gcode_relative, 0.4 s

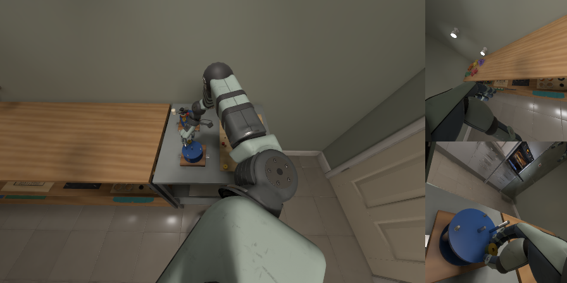R 461 -347 89, 0 0 -100, 20 98 0, 18, tips 13 25 104, 20 54 104, 5 55 104, -9 34 54. L 511 277 422, 0 0 -100, -100 0 0, 81, tips 13 10 103, 18 -89 104, 3 -89 105, -11 -90 102. Base. Head -54 55. Camera 97 -59 734, 33 -46 -82, -81 -59 0

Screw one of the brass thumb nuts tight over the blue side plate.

T1 G91 G1 X0.0 Y0.9 Z0.4 A0.0 B0.3 C-26.4 S1.8
T1 M100 (thumb) 1.1 5.5 -3.0
T1 M100 (index) -0.2 -2.4 -0.5
T1 M100 (middle) -0.8 -2.5 -0.7
T1 M100 (ring) 0.0 0.0 -1.6
T2 G91 G1 X0.2 Y-0.4 Z0.0
